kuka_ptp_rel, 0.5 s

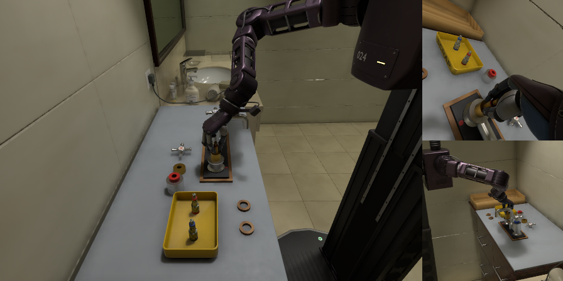R joints 78 44 -117 115 -157 50 -96, 455 -94 924, -1 2 -100, 94 33 0, 9, tips 13 28 105, 21 49 106, 6 50 105, -8 35 51, -18 34 46. Torso joints 783. Base. Camera 504 477 1321, -5 -84 -54, -100 8 -3

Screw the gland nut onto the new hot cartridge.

PTP_REL {A1 7.88, A2 -0.54, A3 0.79, A4 1.95, A5 9.19, A6 5.01, A7 0.14}
GRIP(50.3)
SET_thumb({thumb_x -0.2, thumb_y -20.4, thumb_z 0.2})
SET_index({index_x 0.0, index_y 20.8, index_z 0.1})
SET_middle({middle_x 0.0, middle_y 21.1, middle_z 0.2})
SET_ring({ring_x 0.0, ring_y -0.6, ring_z 3.0})
SET_little({little_x 0.1, little_y 0.4, little_z 1.8})
SET_torso({t1 -1.9})
